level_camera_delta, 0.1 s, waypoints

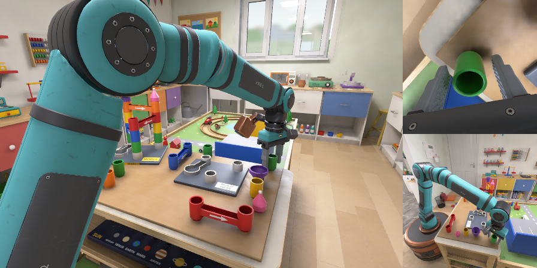R 244 352 694, 0 100 0, -85 0 -53, 56. Camera 1151, -1 33 94, 100 2 0

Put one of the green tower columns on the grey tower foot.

R500506500500501501460
